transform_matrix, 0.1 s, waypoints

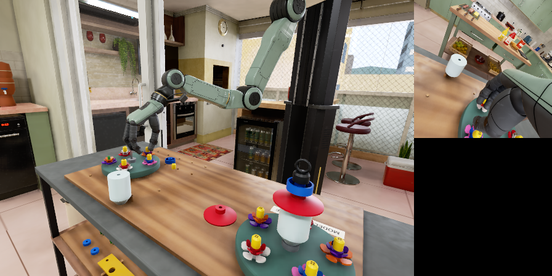R 699 110 119, 0 -1 -100, 96 28 0, 25, tips 20 34 148, 31 78 150, 8 79 149, -13 48 79. Base. Camera 725 826 345, -33 -91 -26, -94 33 3
matrix: -0.284 0.959 0.004 0.699 0.959 0.284 -0.006 0.110 -0.007 0.002 -1.000 0.119; gripper: 0.025; thumb: 0.020 0.034 0.148; index: 0.031 0.078 0.150; middle: 0.008 0.079 0.149; ring: -0.013 0.048 0.079
base: 0.000 0.000 0.000

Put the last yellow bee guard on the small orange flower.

matrix: -0.363 0.932 -0.005 0.674 0.932 0.363 0.000 0.107 0.002 -0.004 -1.000 0.113; gripper: 0.026; middle: 0.008 0.078 0.149; ring: -0.013 0.049 0.079
